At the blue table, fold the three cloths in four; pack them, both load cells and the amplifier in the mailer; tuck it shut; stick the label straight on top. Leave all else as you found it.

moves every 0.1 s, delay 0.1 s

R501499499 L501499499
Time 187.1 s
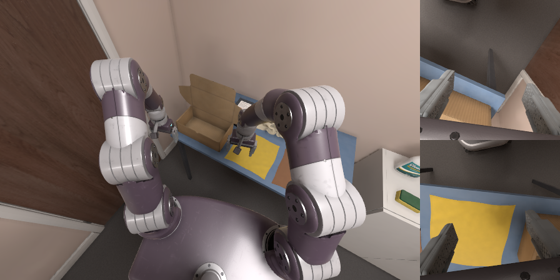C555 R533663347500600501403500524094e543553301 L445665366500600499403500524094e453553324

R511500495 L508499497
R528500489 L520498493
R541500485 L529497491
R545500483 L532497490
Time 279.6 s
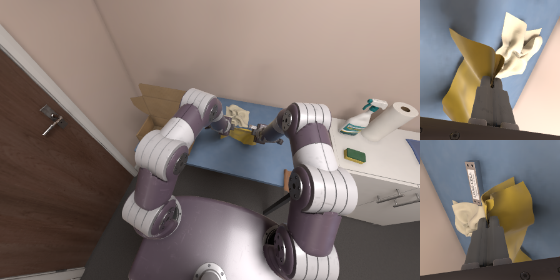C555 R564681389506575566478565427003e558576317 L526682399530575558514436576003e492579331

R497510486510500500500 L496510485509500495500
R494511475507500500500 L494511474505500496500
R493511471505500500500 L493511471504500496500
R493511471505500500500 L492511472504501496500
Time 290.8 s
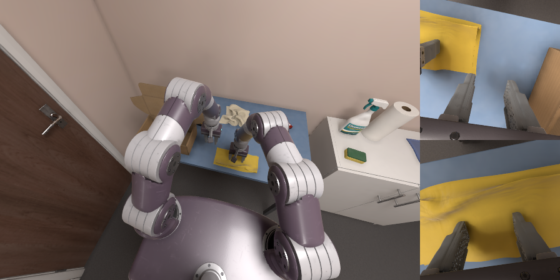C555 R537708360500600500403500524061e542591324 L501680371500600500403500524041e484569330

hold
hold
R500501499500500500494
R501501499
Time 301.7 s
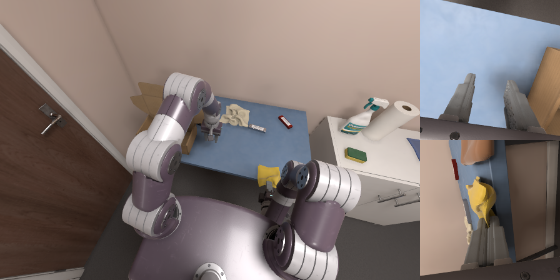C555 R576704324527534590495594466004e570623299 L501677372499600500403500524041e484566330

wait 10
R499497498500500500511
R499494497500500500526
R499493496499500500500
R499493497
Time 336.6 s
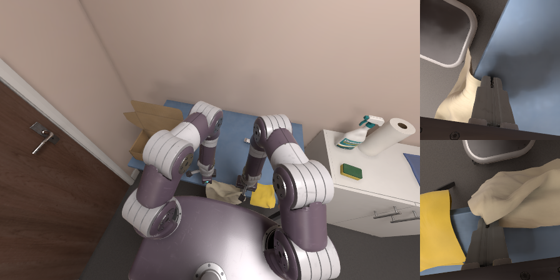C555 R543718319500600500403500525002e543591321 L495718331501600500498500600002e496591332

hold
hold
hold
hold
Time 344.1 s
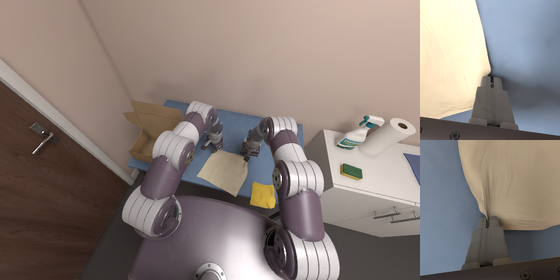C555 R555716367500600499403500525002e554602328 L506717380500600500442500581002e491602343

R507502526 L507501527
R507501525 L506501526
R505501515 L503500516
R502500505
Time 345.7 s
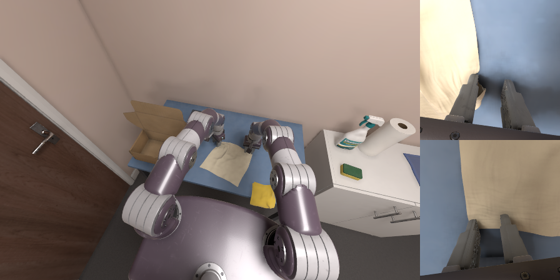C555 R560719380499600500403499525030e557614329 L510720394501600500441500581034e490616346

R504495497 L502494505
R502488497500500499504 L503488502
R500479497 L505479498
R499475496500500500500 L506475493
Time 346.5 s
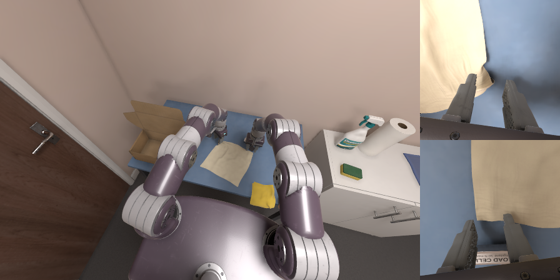C555 R561710378500600500403500525038e558604329 L512711395500600500441500581041e492609346

hold
hold
hold
hold
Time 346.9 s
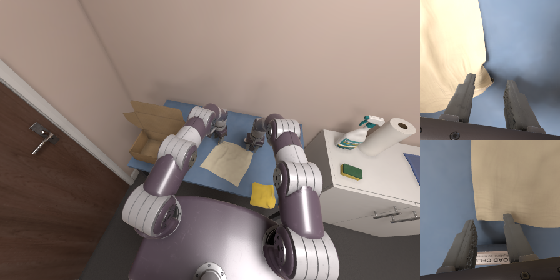C555 R562711378500600500403500525038e558604328 L512711395500600500441500581041e492609345

hold
L499499499
L499499498
hold
hold
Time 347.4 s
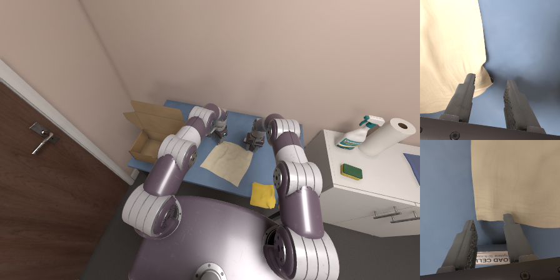C555 R561711378500600500403500525038e558604328 L512711395500600500441500581041e492609345

hold
R495495492500493500503 L501491488500501500500
R490491486500485500504 L502483476500502500503
R487488482500482500500 L502479469500502500500
R487488481500482500500 L501481469500503500500
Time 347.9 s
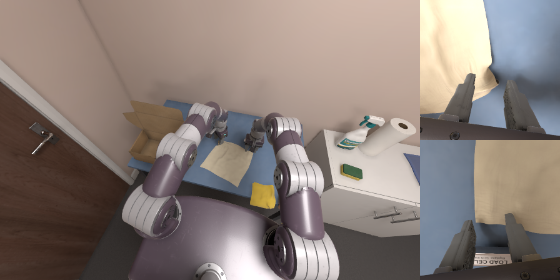C556 R560709375500600500401500515042e557601327 L513708390500600500443500582044e492602343

R487489482500482500500 L499486470500507500500
R488490484500481500503 L496492472499512500500
R489492485499481500500 L494496472499516500500
R490495487499482500500 L493498472499517501504
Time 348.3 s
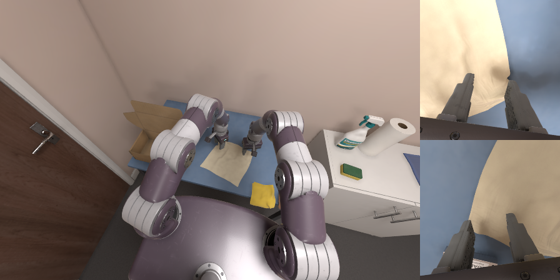C555 R554705369500600501401500488045e554592326 L512702379500600501451500587044e493590340

R491498487500482500500 L493498472500518501500
R492499488500482501500 L493498474500518500500
R493499489500482501500 L494499479499518500500
R493499489500482500503 L495500485499518500500
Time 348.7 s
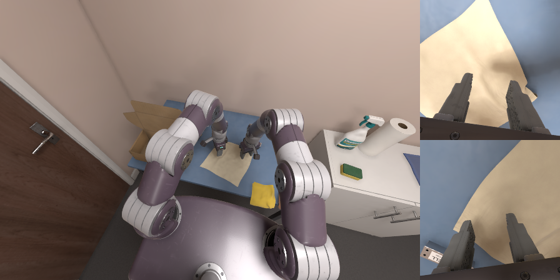C555 R551704364500600500407500462045e551589325 L510702368500600501475499597048e494584336

R493499490500482500500 L496500490500518500500
R493499489500482500500 L495500492500517500500
R493500488500482500500 L495499493500517500500
R493500489500482500500 L496499493500518500500
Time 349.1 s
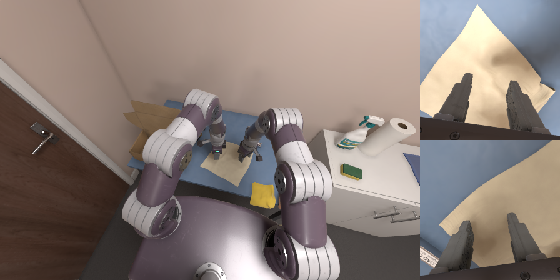C555 R548704360500600500420500439048e549587323 L508702363500600500500500600048e493582335

R493499489500482500500 L496499494500518500500
R492499489500482500500 L496500494500517501503
R492499489500482500503 L496500494500517501500
R493500490500483500500 L496500494500517500500
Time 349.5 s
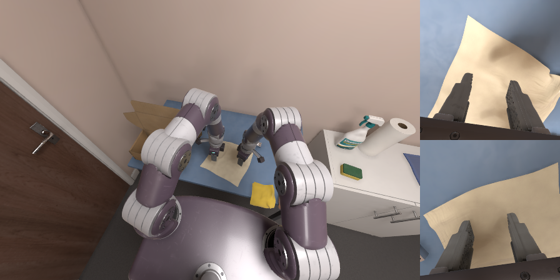C555 R545704355500600500439500421048e547585322 L506702361500600500526500597050e493581334

R496500493500490500500 L497500496500511500500
R499499497500496500500 L499499498
R500499499
hold
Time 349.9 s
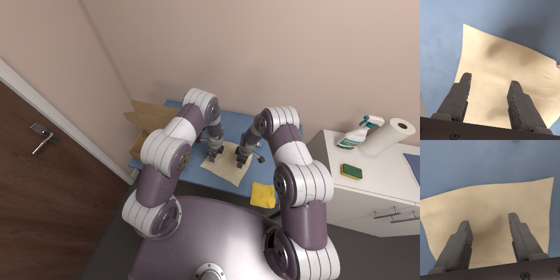C555 R543704353500600500453500412051e546585322 L505702360500600500541500591051e492581334

hold
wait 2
R502504501500501500495 L506505507500503500495
R504510504500502500491 L512511514500505500492
R506513505500502500500 L515514518500506500500
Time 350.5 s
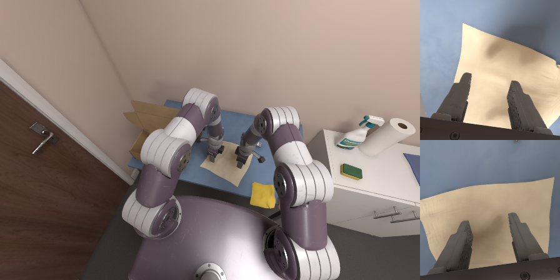C555 R543705353500600500452500412046e546585322 L506703361500600500542500591049e493582335

R506513505500502500500 L514513518501506500500
R504513502 L512515518
R502514500 L508518516501502499500
R501514500 L506519516
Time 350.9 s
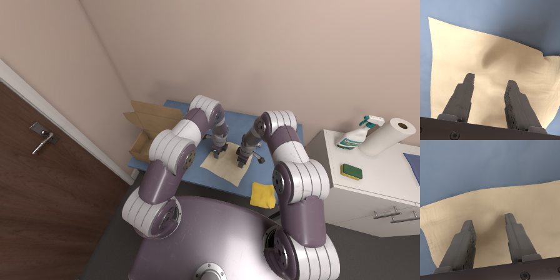C555 R545711355500600500450500413042e547591324 L511709368500600500549500587043e495591338

R501514500 L505519515500501500500
R500512501 L504516509
R500511500 L501512503500500500500
R500508499 L500509499
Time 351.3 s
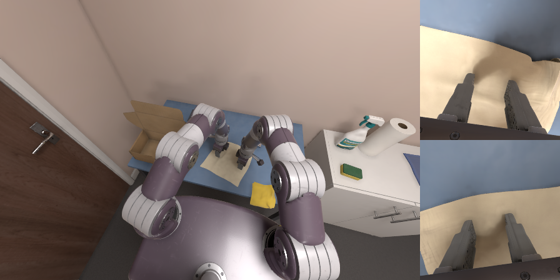C555 R546717356500600500450500413042e548597325 L514717374500600499550501587043e496602340

R500506498 L500507499
R500503499
L499502499500500500497
hold
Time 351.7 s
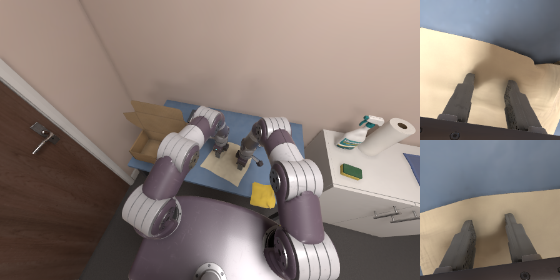C555 R546719356500600501450501413042e548599326 L514720375500600500550500587043e497604341

hold
hold
hold
R500502498499500500490 L499502498500500500494
R499502498499500500490 L499502497500500500490
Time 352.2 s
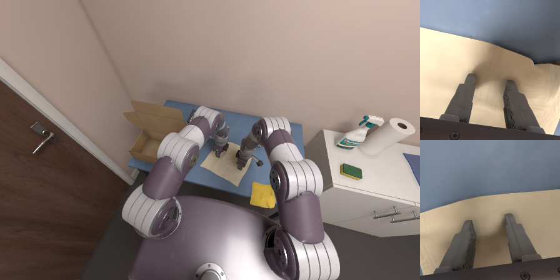C555 R546719356500600501450501413042e548599326 L514720375500600499550500587040e497605342

R499502497500500500490 L499502497499500500493
R499502496500500500490 L499502497499500500490
R499502496 L498501497
R499502496499500500492 L498501496500500501494
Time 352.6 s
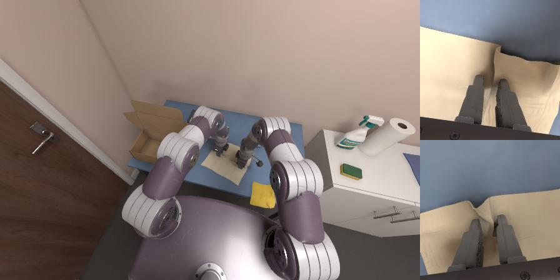C555 R546719356500600501450501413022e548599326 L514720375500600499550501587020e496604341

hold
R499502496499500500495 L498501497500500500495
R498502496 L498501496
R498502496500500500495 L498501496500500500495
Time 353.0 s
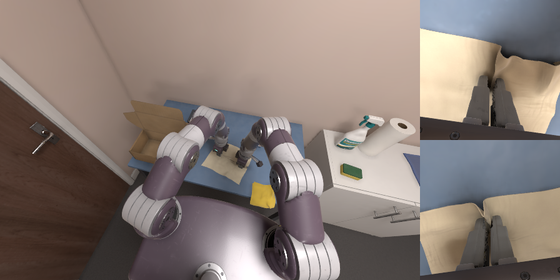C555 R545719355500600500450500413010e547599326 L513720374500600500550501587010e496604341

R499502495500500500495 L498501496499500500495
hold
hold
hold
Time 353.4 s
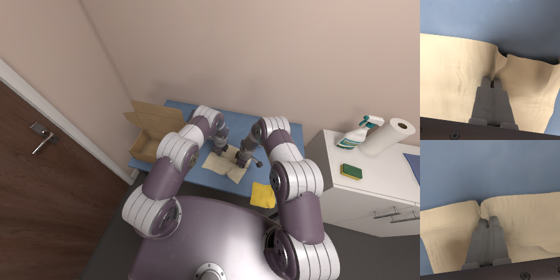C555 R545719355500600501450501413002e547599326 L513720373500600499550501587002e496603341

hold
R500488498499499500500 L500488497501499500500
R501475499499497500500 L502475496501497500500
R504467502500495500500 L504466495501495500500
R507467502500494500500 L504466493500494500500
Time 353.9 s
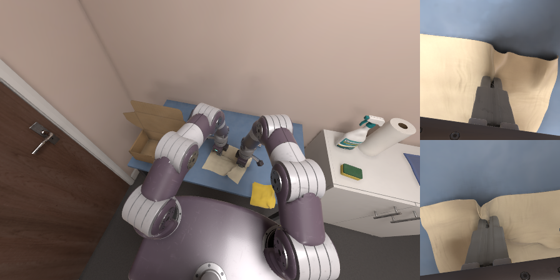C555 R545715354500600500452500413002e547594324 L513715372500600500548500588002e496598339

R508467504500493500500 L504467493500493500500
R509468505500492500500 L505468494499492500500
R509469506500491500500 L504468494499491500500
R508469506499491500500 L502468494500491500500
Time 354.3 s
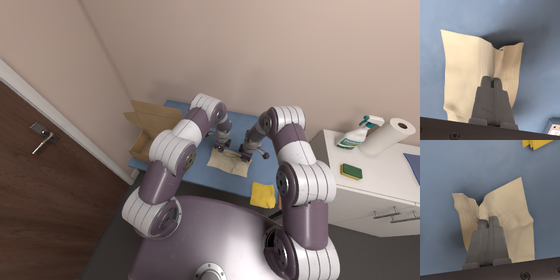C555 R548701357500600501461501408002e550583322 L515702370500600500539500592002e496586336

R507468506499491500500 L500468495500490500500
R506470505500491500500 L499470496500491500500
R503480503500494500500 L499480497499494500500
R501493501
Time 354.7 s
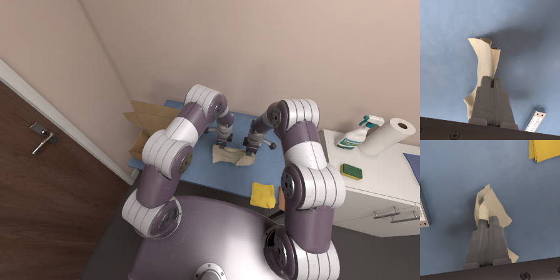C555 R552688359500600500473500404002e552574318 L516689369500600501526499596002e495576332

hold
hold
L500499499
hold
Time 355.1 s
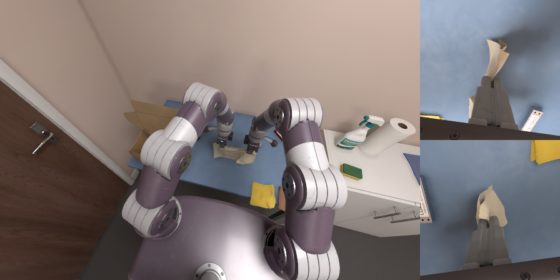C555 R552687360500600500475500403002e552574318 L516687368500600500524500597002e494575331

R499499497
R499499497
L500499499
hold
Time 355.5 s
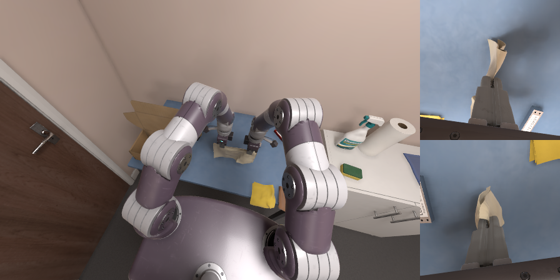C555 R552687359500600500475500403002e552573318 L516687368500600500525500597002e494574331

hold
hold
hold
hold
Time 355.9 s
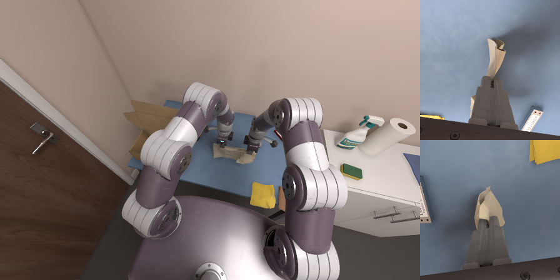C555 R552687359500600500475500403002e552573318 L516687368500600500525500597002e494574331

B494500500
B481501499
B465503498
B452504498
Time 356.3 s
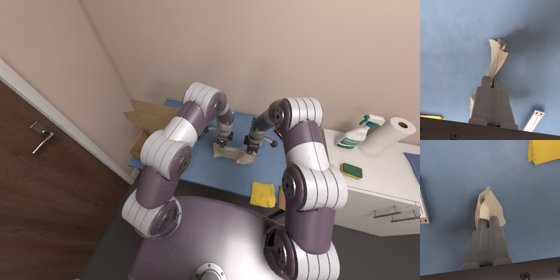C556 R551687358500600499475499403002e551573315 L515688367500600499525501597002e494574329

L497496493 B446504498
B446503498
B455503498
B470502499
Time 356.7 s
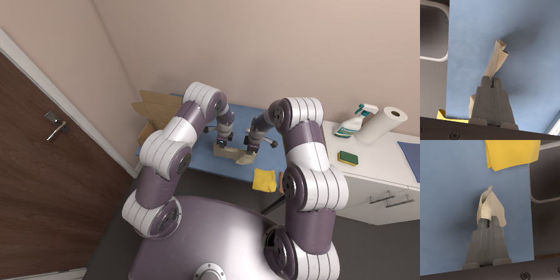C555 R552686359500600500475500403002e553573319 L516686368501600500525500597002e495574332

B487501499
hold
hold
hold
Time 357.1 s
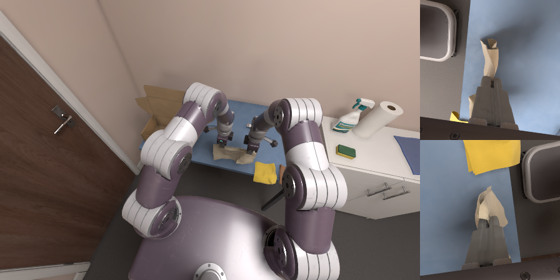C555 R552687360500600500475500403002e553574319 L516687369500600500525500597002e495575332

hold
hold
hold
hold
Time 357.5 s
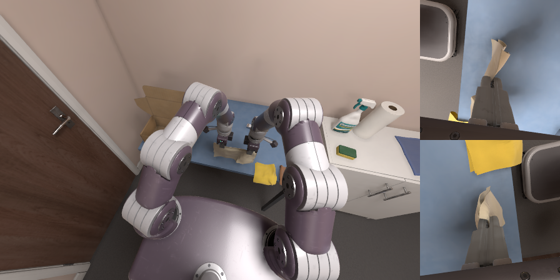C555 R552687359500600500475500403002e552573318 L516687368500600500525500597002e494574331

hold
hold
hold
R503498515506499500500 L502499515506500497500
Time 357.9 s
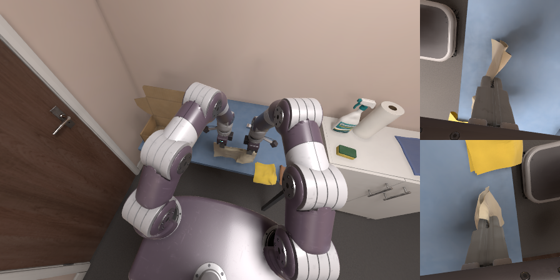C555 R552687359500600500475500403002e552574317 L516687368500600500525500597002e494574331

R506499532512499499500 L505499532511499495500
R508500539515499499500 L506500540514499493500
R508500536516499499500 L506500537514499493500
R507499531517500499500 L506499531515500493500
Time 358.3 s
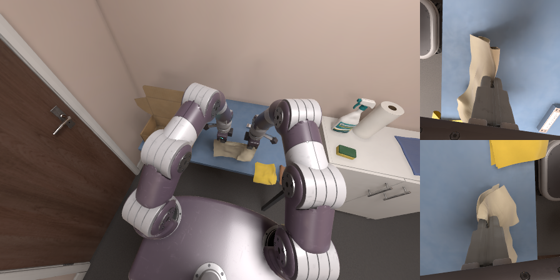C555 R554687370500599513476512404002e553575319 L517687379506599512523487596002e493576333

R506499526517500499500 L506499526515500493500
R506499524517500499500 L506499524516500492500
R506499524517500499500 L505499524516500492500
R506500524517500499500 L505500524515500493500
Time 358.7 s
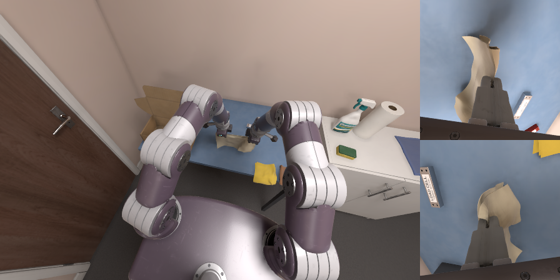C555 R556687382501594535477535409002e554577319 L520688391516594531521466592002e492578334

R507501525517500498500 L506501524515500493500
R507505524517501498500 L506504524515500493500
R507507523517501498500 L506507523516500493500
R506509522517500499500 L505509523516500493500
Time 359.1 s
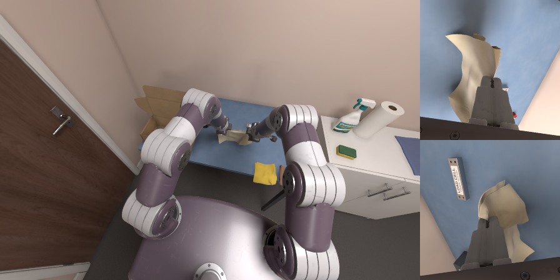C555 R559688392503583556477555420002e555583321 L522689401525583550517446582002e491583336

R505509519516500499500 L504509520515499493500
R501510503512500498500 L501510503512499496500
R497511486508501497500 L496510486509499498500
R494510476506501497500 L493510476507499500500
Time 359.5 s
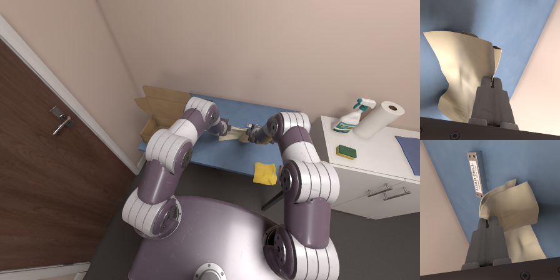C556 R561692399505570571479570432002e556592322 L524693408530570565511430570002e492593337

R495509474506501497500 L493510475506499500500
R495510475505501497500 L494511476505499500500
R495512477504501498500 L494512476505499500500
R495512477504501498500 L494512476504499501500
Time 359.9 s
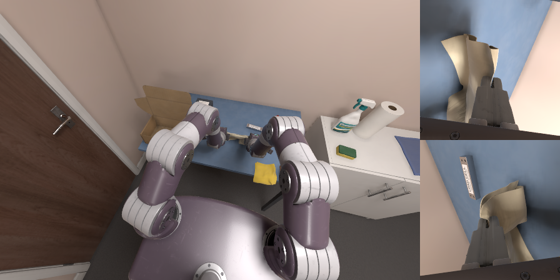C555 R559697389508564577481577439002e553595322 L522697399530564571510424564002e494596336

R495512476503501498500 L494512476504499501500
R494512475503501498500 L494512476504499501500
R494511476503501498500 L493512476503499501500
R494512476503501498500 L493512476503499501500
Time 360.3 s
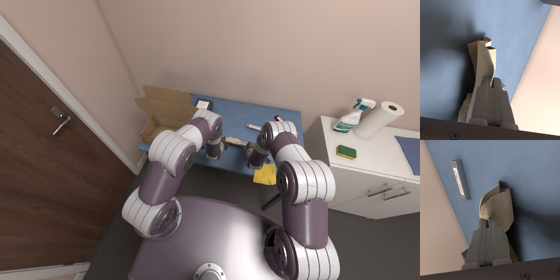C555 R557701381511560579482579442002e550600321 L519702390528560575510421560002e497600333

R494512476502501498500 L494512476504499500500
R495512476502501498500 L494513476504499500500
R495512476503501498500 L495512476503499501500
R494513476 L494512476502499501500
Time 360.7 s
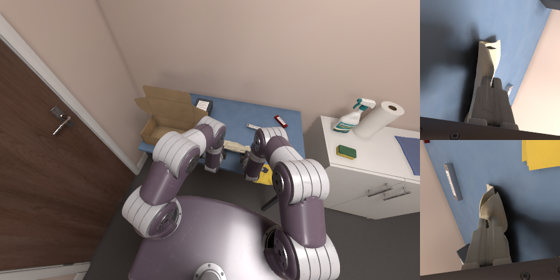C555 R554707370514557581483582445002e546606320 L517708379527556578510418556002e500607330

R494512476502500498500 L494513476502499500500
R494512476502500498500 L494513476503499500500
R495512477502501499500 L494512478
R497507486 L496508486
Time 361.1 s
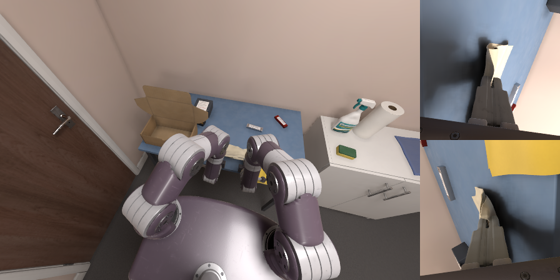C555 R552712362515554583485584448002e542613319 L515713371525554580510416554002e503614326

hold
L500499499
hold
R500499499
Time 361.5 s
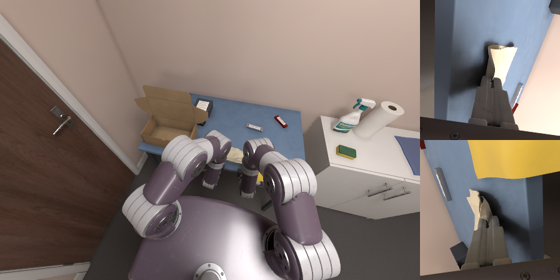C555 R551715357516553583485585449002e540616318 L513716366525553581510416553002e504617324

L500499499501500500500
R500498499500500499512 L500498500501500500512
R500496501 L500496501
R500493502500500500520 L500493501500500500517
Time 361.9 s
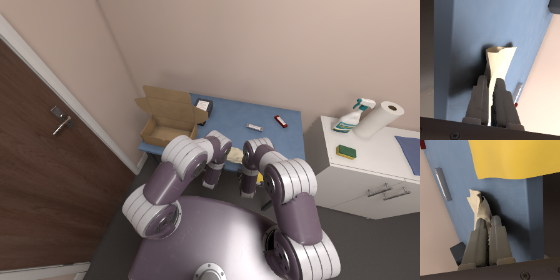C555 R551715357516553583486585449014e540616318 L514715366525553581510415552014e504617324

R500492501 L500492501
R500492497 L499491498
R499492493 L498491494
R498492490501500500504 L497493489500500500504
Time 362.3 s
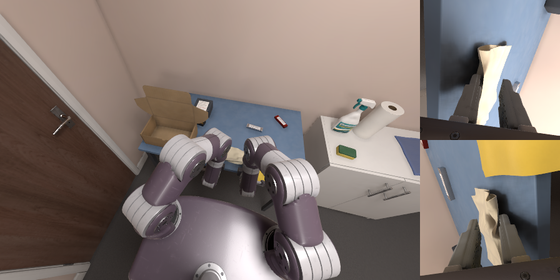C555 R551712357516553583485584449028e540613318 L513713367525553581510415552028e504614324

R497493486 L496494486
R498492488500499501503 L495493488499501499500
R501491493498498504500 L493490495497502497500
R504490498498497506503 L491490501495503495503
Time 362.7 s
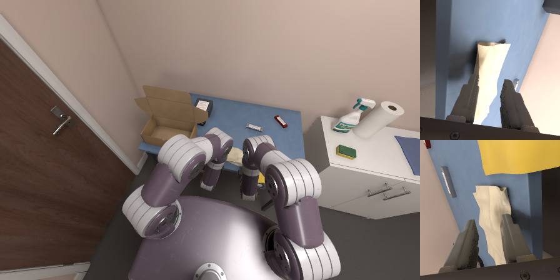C555 R550709353515553583485584449035e538611317 L512709362526554580510416553032e505611323

R505490500497497507500 L491490504495504495500
R504489500497496507500 L491489504495504495500
R504489500498496507500 L491489502494504495500
R504491498499497506500 L493491501495503495500
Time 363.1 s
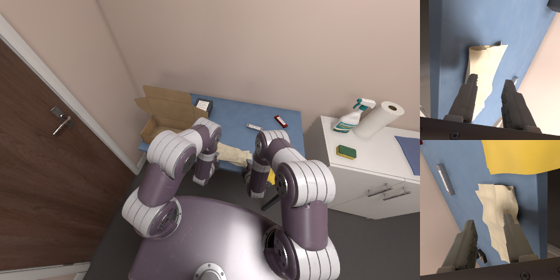C555 R552705352505558581479580444038e547605317 L508705363534558574507420559035e496605328

hold
R500498499500500501503
R499499500500500500500 L500499500
hold
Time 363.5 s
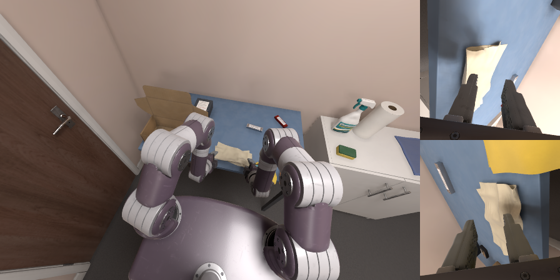C555 R553703352501559581477579443040e552602317 L507704364537559572505422562035e490602331

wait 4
R501499500 L500500500
hold
hold
hold
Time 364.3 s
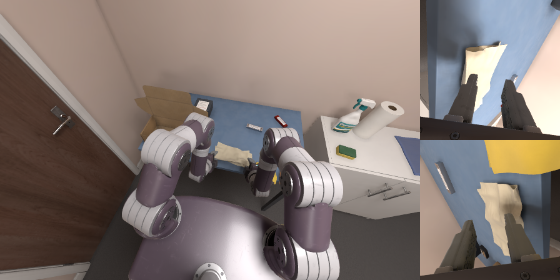C555 R553703353501559581477579443041e553602317 L507704364537559572505421562035e490602332

R500498501495504505500 L498495504493497501503
R500497503490507509503 L495491507486494503500
R500496504488509511500 L494489509483493503500
R500496503488510511503 L494489508483492503500
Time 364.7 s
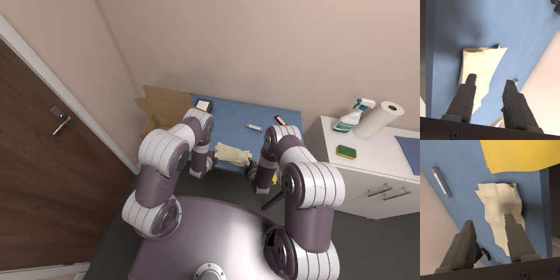C555 R553703353501564577469573439043e553597318 L506702366534566567504428569038e489596332

R500496503487511510500 L494489509483492503500
R500495504487511509500 L494489509483492503500
R500495504488511509500 L494489508483492504503
R500496504488511509504 L494491507483492504500
